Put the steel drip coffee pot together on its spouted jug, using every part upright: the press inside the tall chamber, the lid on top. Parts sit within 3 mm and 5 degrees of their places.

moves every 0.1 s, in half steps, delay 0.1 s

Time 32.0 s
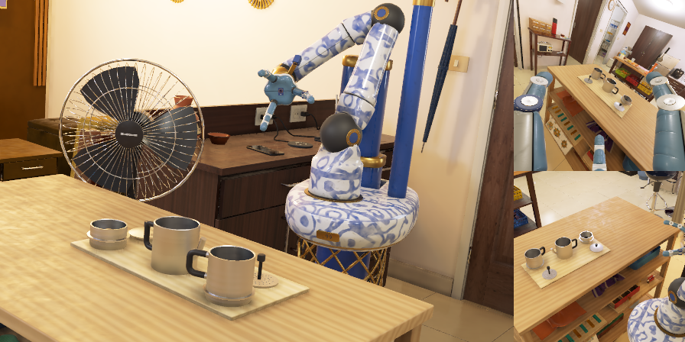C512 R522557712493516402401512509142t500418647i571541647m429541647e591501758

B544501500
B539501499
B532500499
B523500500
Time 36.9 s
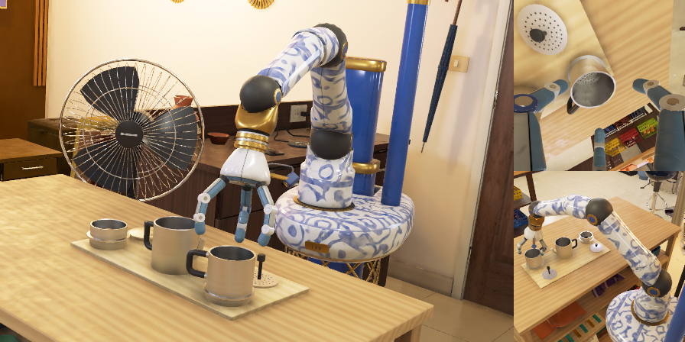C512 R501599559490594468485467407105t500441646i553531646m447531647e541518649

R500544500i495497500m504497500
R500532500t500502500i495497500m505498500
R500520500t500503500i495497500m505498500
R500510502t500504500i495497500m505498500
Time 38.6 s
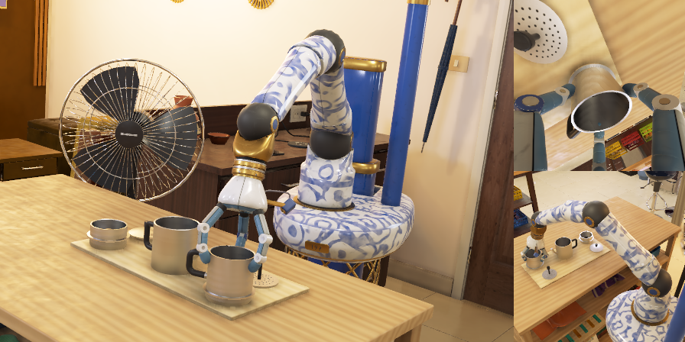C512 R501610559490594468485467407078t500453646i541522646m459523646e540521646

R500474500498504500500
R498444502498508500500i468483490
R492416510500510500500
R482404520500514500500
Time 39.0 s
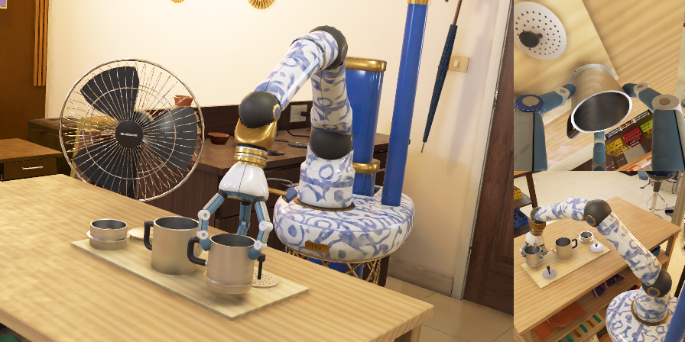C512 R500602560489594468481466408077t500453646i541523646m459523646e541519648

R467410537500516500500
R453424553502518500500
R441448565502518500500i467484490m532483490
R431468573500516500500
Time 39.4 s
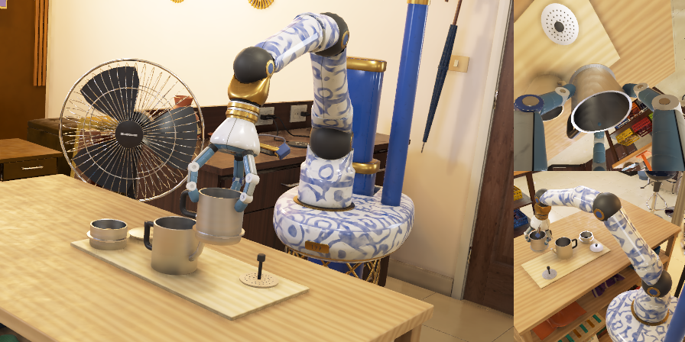C512 R492584569485594470470466411077t500453646i540523646m459523646e542512656

R428482577500516500500
R432494577502518500500
R441504565502516500500
R455510549502512500500
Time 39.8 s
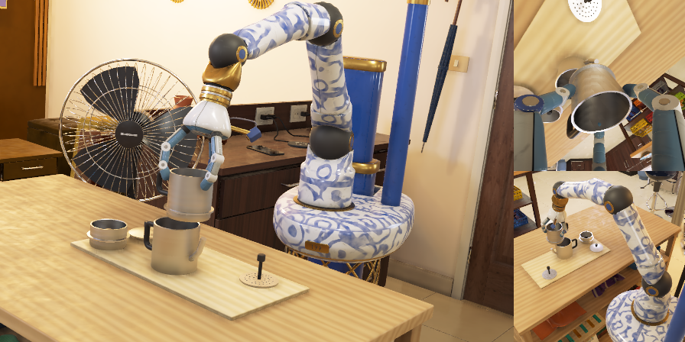C512 R477582586481594472458466416077t500453646i540523646m459523646e539506664

R475514529
R490516512
R500510502m533484490
hold
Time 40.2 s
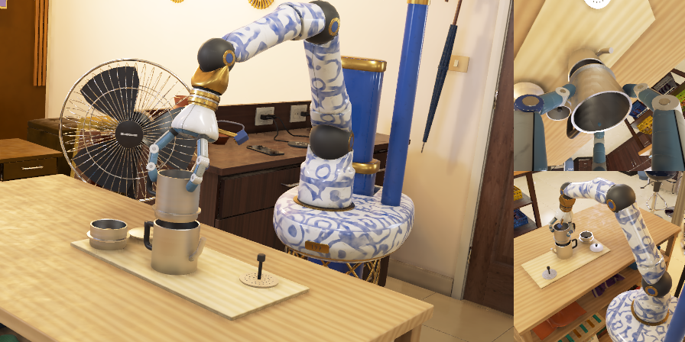C512 R473585592481594473455467417077t500453646i540523646m459523646e538506666

R500498500500502502500
hold
R500500500500500500500
hold
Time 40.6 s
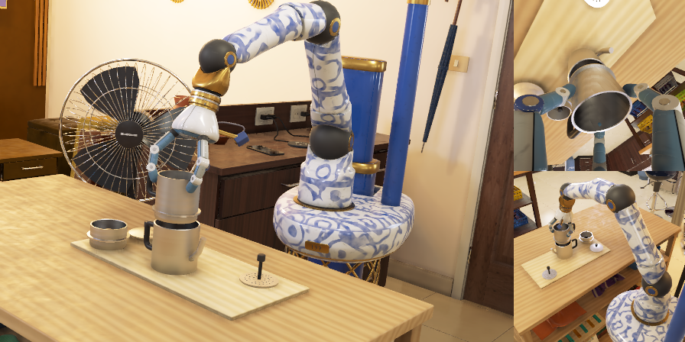C512 R473585591480594473455467417077t500453646i540523646m459524646e538506666

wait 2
R502500502i467485489
R504504504502500498500
R504506504
R500508502
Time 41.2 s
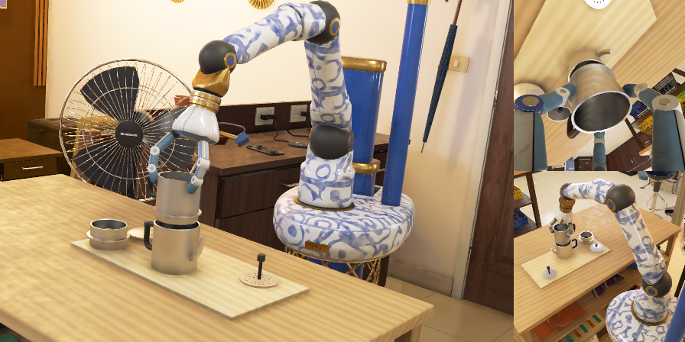C512 R473586592481595474455468417077t500454646i540523646m459524646e538506666

R500508500
R500508500
R500508500
R500508502t500523495m534484489
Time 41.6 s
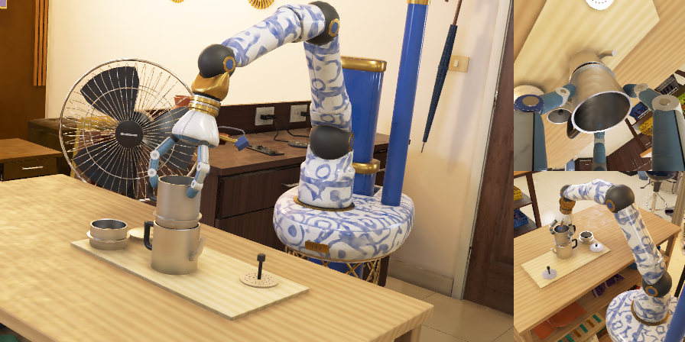C512 R473588592481595474455468417077t500454646i540523646m459524646e538506666

R500508500
R500508500
R502508500
R502508500
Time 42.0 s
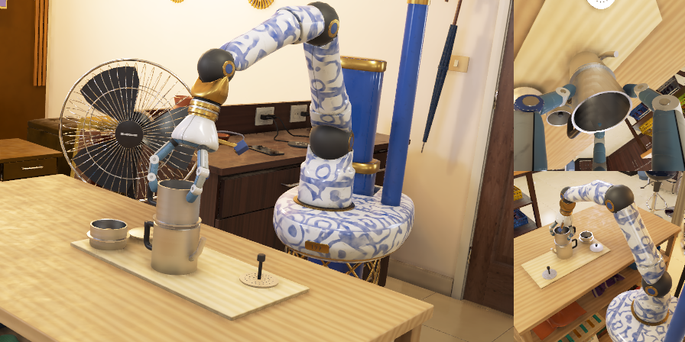C512 R473590592481595474455468417077t500454646i540523646m459524646e537506665

R500508500
R500508502
R500506502
R500498500i467485490m533484490
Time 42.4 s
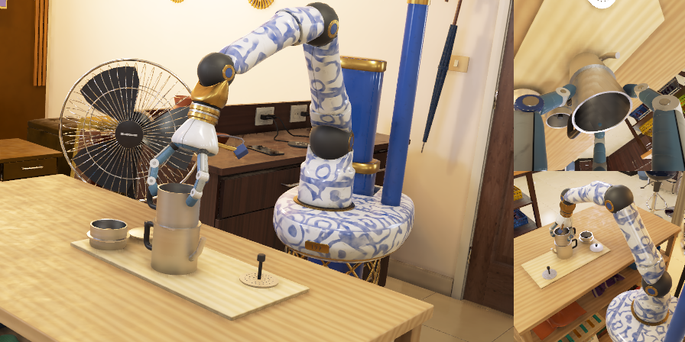C512 R473592592481595474455468417077t500454646i540524646m459524646e537507665

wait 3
Ri466485489
hold
R500500500t500516497i475489494m524489494
R500502500t500505499i493497499m507497499
Rt500499500i501500500m499500500
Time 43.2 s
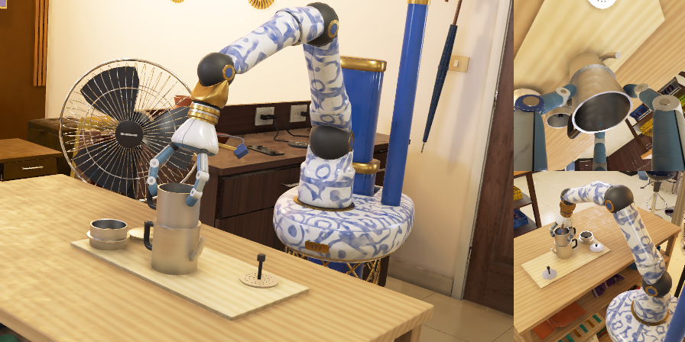C512 R473592592481595474455468417078t500454646i540524646m459525646e537507665

R500500500t500498500i501500500m499500500
Rt500498500i501500500m499500500
R500498500t500498500i501501500m499501500
R500492500t500493500i505503500m495503500
R500472500i506503500m494503500
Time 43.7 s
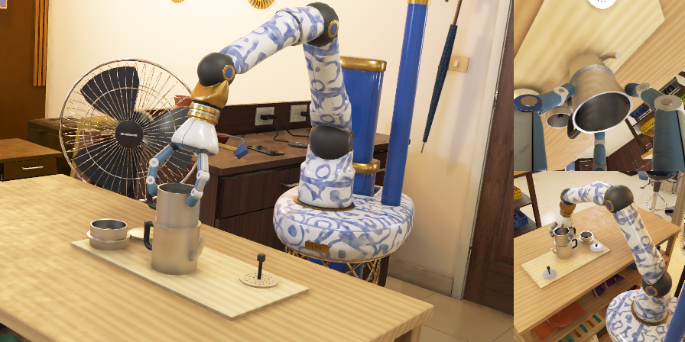C512 R473592592481595474455468417084t500451646i543526646m456526646e537507665

R500450500i504502500m496502500
R500438500m499500500
R506440498
R528460495500496498500
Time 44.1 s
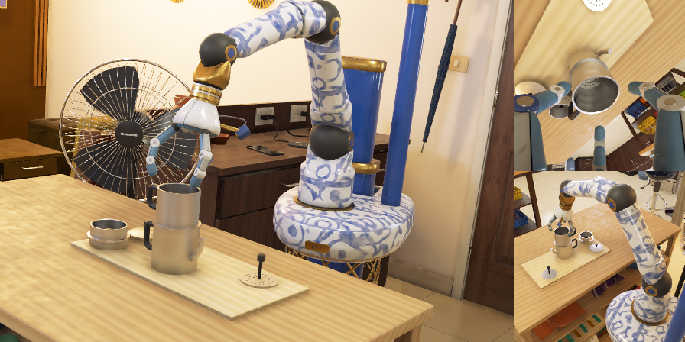C512 R474581592481595474455468417094t500445646i547528646m452528646e538505667

R554484495500494498500
R578502492500494498500
R592512488500492498500
R598518488500490498500
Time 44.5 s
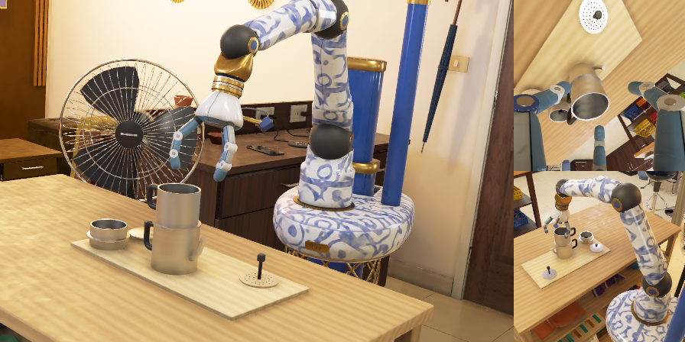C512 R487578590483595473458468415094t500445646i547528646m452528646e543502671

R598528490500490498500
R590542490500492496500
R580556490500492496500
R562572495500490498500
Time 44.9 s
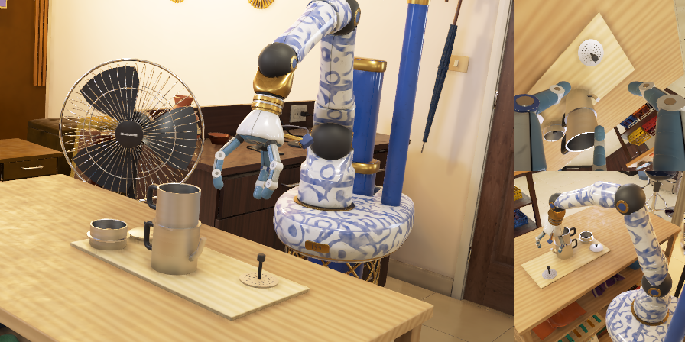C512 R507586587486595471463468413094t500445646i547528646m452528646e549500674

R544580497498490498500
R524572498498492498500
R510558500500496498500
R504536502500498498500
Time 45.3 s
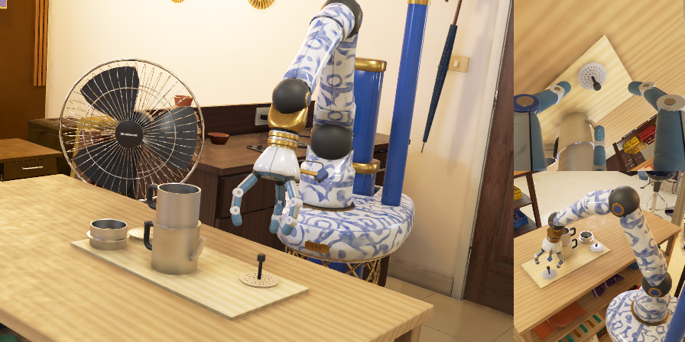C512 R516602586489595470469468411094t500445646i547528646m452528646e550502670

R500520502
hold
hold
Rt500500501
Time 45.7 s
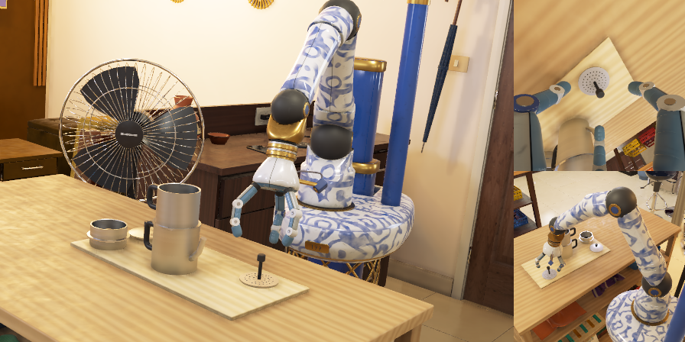C512 R516606586490595470469468410094t500445646i547528646m452528646e549503667

Rt500505503i498499502m502498502
Rt500524506i492496505m507495505
Rt500548503i480491508m519489508
Rt500566492i469486507m529483507
R500500500t500564481
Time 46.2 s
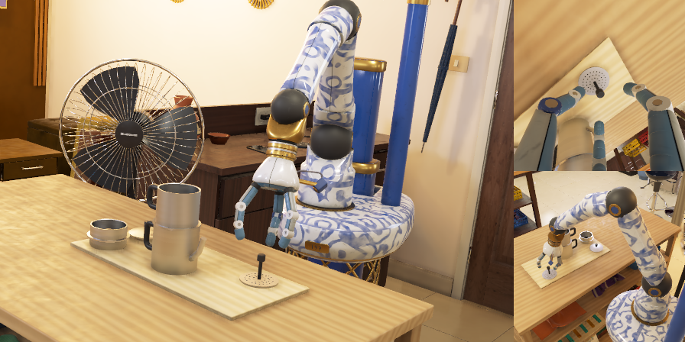C512 R516606586490595470469468410059t500477653i538524653m461522653e549503667

Ri482492501m517490501
hold
Rt500510492i495498500m504497500
Ri499498500m502499500
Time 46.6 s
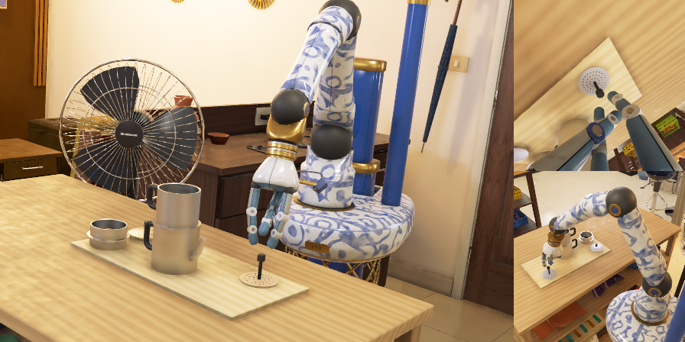C512 R516606586490595470469468410032t500530634i516514655m482510656e549503667

Rt500503497i503498500m499501500
Ri503498500
Ri503498500m499501500
Ri502499500m499501500
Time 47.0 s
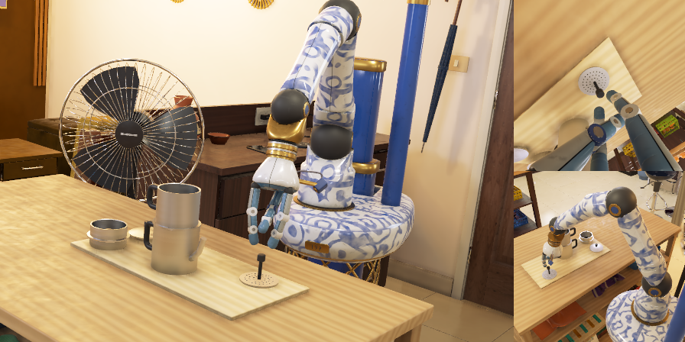C512 R516606586490595470469468410034t500534630i517511655m482510656e549503667

Ri502500500m499501500
hold
Rm499501500
Ri502501500m498501500
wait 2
R500520498i503502500m497502500
R498538494i503502500m497502500
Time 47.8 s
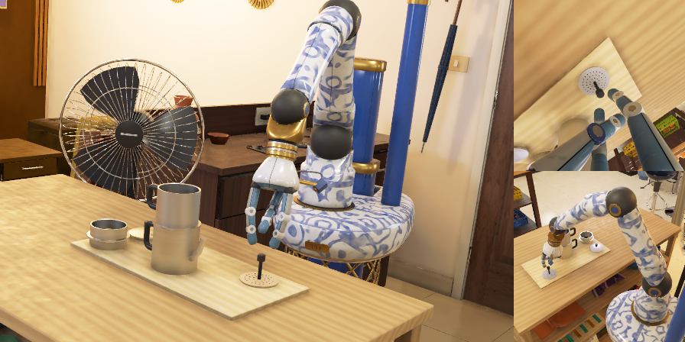C512 R516606586490595470469468410038t500534630i520512655m479512655e549503667

R498538496i503502500m497502500
R500526500i503502500m497502500
R502512502i503502500m497502500
R500504500i503502500m497502500
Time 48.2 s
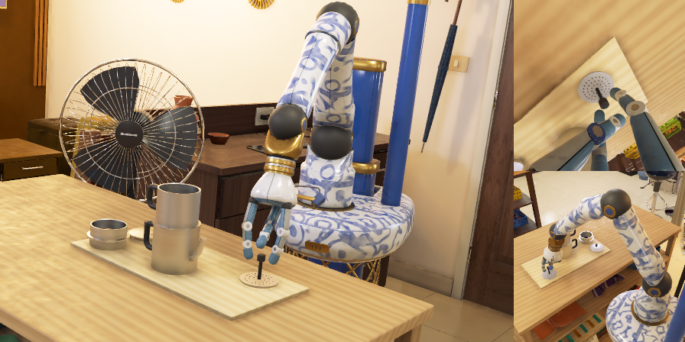C512 R516614585490595470469468410044t500534630i524514655m476514655e548505663

Ri503502500m497502500
Ri503501500m497502500
Ri503501500m497502500
Ri492495498m508495498
Ri492495498m508495498
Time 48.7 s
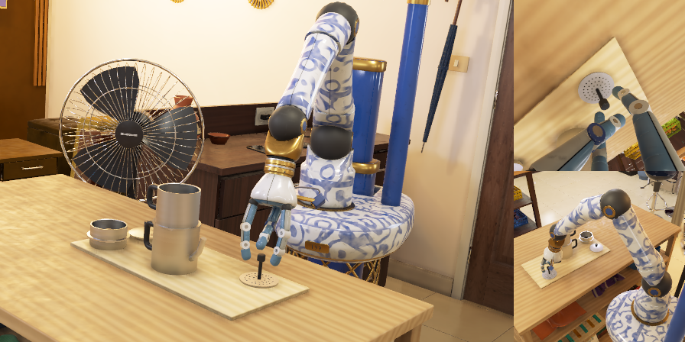C512 R516614585490595470469468410049t500534630i528516655m472517655e548505663

hold
Ri492496498m508495498
Ri492496498m507496498
Ri492496497m507496498
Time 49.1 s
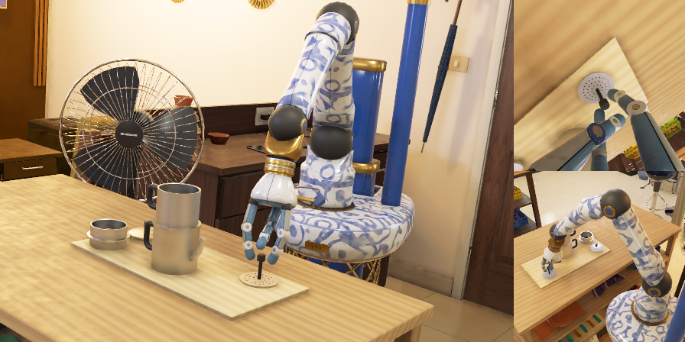C512 R516614585490595470469468410036t500534630i519511653m480511653e548505663

Ri493496497m507496497
Ri493495497m507496497
Ri493496497m507496497
Ri492497497m507498498
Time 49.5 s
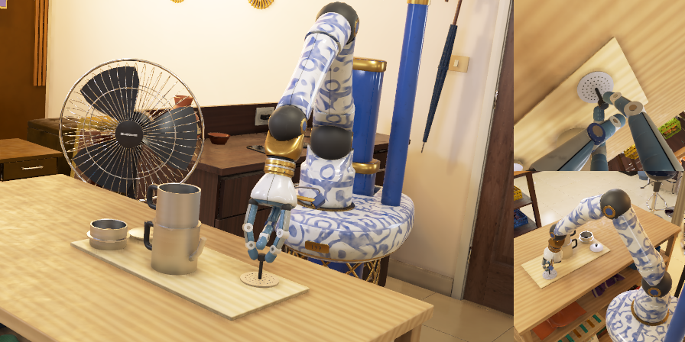C512 R516614585490595470469468410027t500534630i514507651m486507652e548505663

Ri493499497
hold
R500496500i493500498
R500476500500502500500
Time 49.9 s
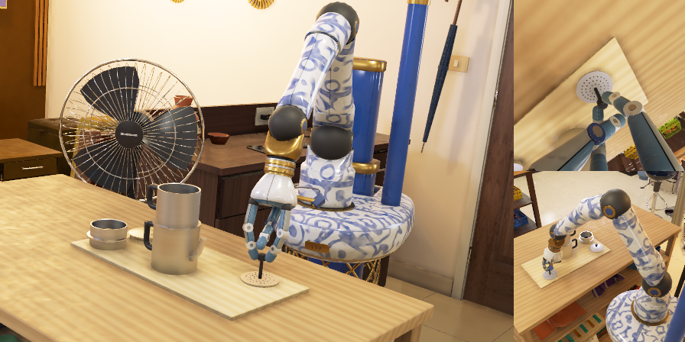C512 R516614585490595470469468410026t500534630i513505651m486506652e548505663

R500450500500504500500
R498426500500506500500
R494410500500510500500
R490402502500510500500
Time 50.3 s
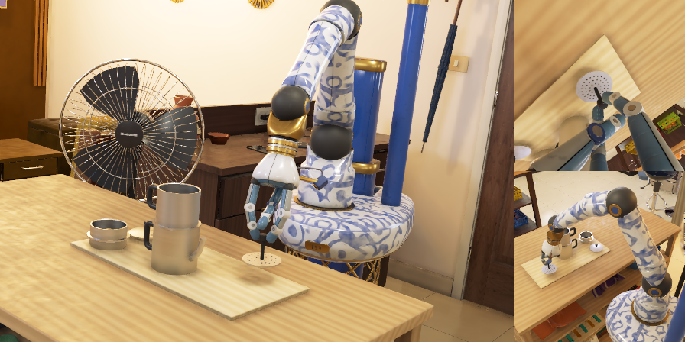C512 R515601585489595470466468412026t500534630i513506651m485506652e550503668

R482402502500510500500
R472406503502512500500
R460410505502512500500
R444422507500512500500
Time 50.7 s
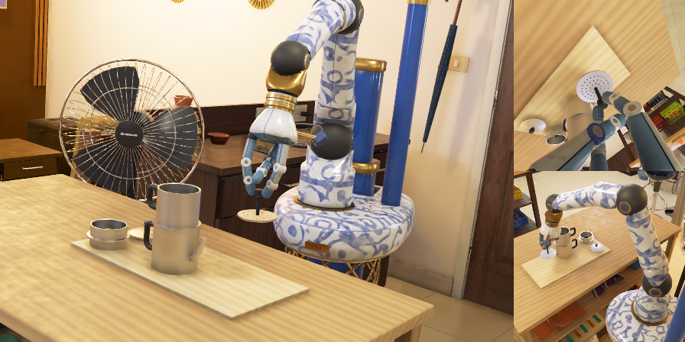C512 R510580586486595471458468415026t500534630i513506651m485506652e551499675

R428436509500512500500
R414460512500510500500
R406480514500510500500
R404492514500512500500
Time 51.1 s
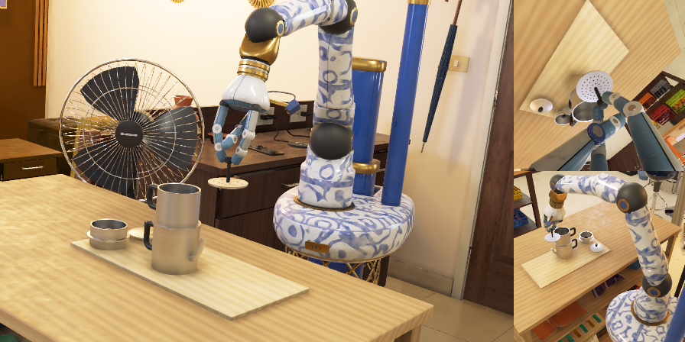C512 R494568589484595472451468419026t500534630i513506651m485506652e548499675

R408500514500512500500
R426510511500508502500
R450516507500506502500
R476516504
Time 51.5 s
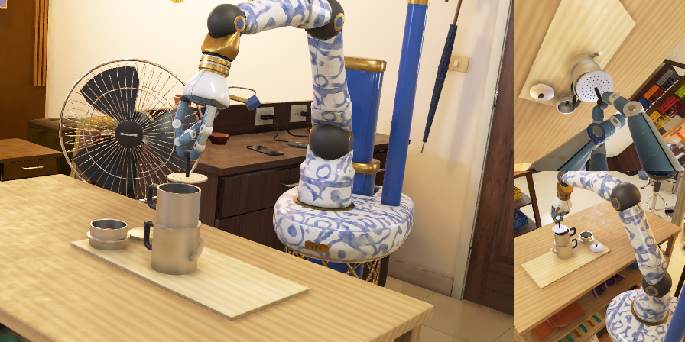C512 R476569592482595474445468423026t500534630i513506651m485506652e540503670

R494512502
R500506500
hold
hold
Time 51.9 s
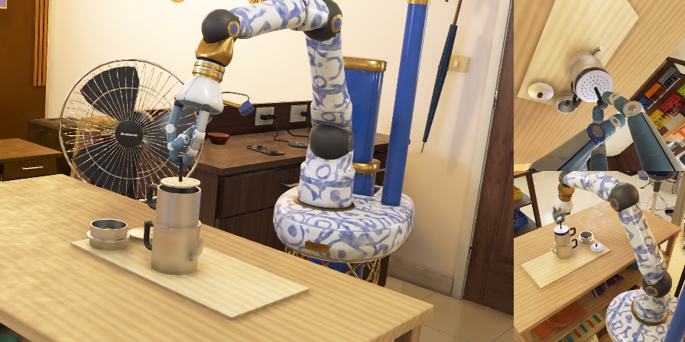C512 R474571593481595474444468423026t500534630i513506651m485506652e539504669

hold
hold
R502502502500500504500
R502506504500500506500
R502510502
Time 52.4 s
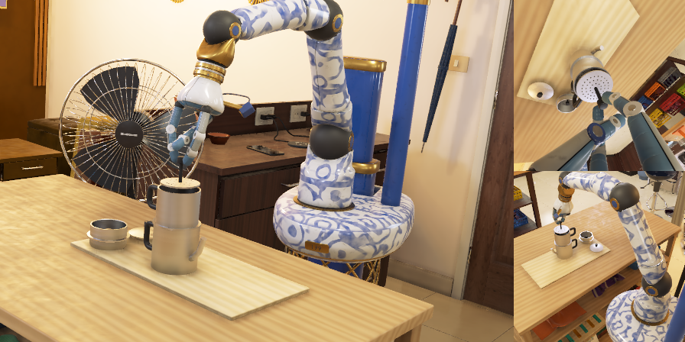C512 R474572593480594474445467423026t500534630i513506651m485506652e540503669

R500518500
R500526500
R500532500
R500544500
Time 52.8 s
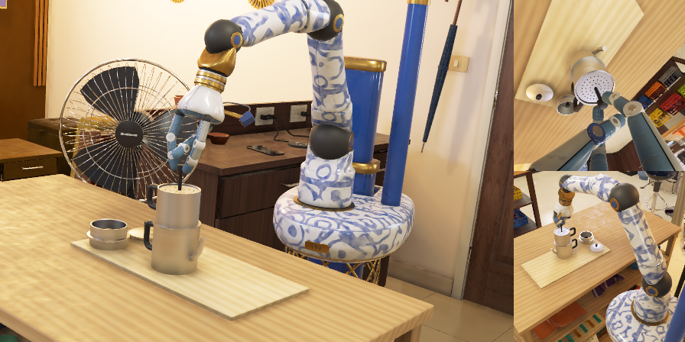C512 R474577593479594474445467423026t500534630i513506651m485506652e540503669

R500554500
R500556500
R500550502
R500530502
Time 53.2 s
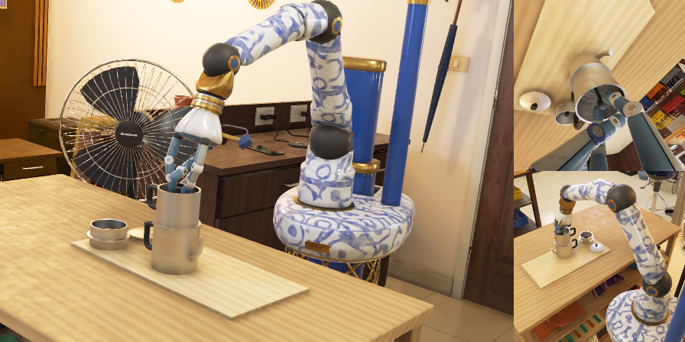C512 R474588593479594474445467423026t500534630i513506651m485506652e539505667

hold
hold
hold
R502504502502502502500i500505504m499502504e508502494
